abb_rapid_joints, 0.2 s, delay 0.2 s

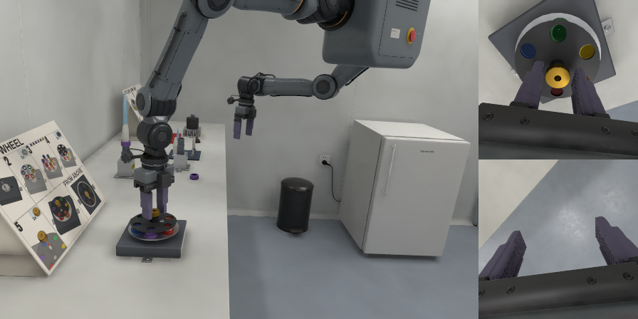R joints 35 -13 -16 54 -73 -90 -105, 515 25 164, 1 2 -100, 32 -95 -2, 94. L joints -6 92 -58 88 -26 3 -78, 180 637 91, 0 0 -100, 22 -98 0, 39. Torso joints 594. Base. Camera -610 1079 513, 70 -65 -29, -66 -75 7
T_ROB_R: MoveAbsJ [35.0,-13.4,-16.0,54.1,-72.9,-90.4,-104.7], vmax, fine, tool0;
T_ROB_R: g_MoveTo 94.0;
T_ROB_L: MoveAbsJ [-6.0,91.9,-57.8,88.4,-26.1,3.4,-77.9], vmax, fine, tool0;
T_ROB_L: g_MoveTo 39.5;
Set_torso [593.6];
Set_base [0.0,0.0,0.0];

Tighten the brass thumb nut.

T_ROB_L: MoveAbsJ [-5.2,91.9,-58.6,88.5,-26.1,3.3,-26.7], vmax, fine, tool0;
Set_base [0.1,0.0,0.0];
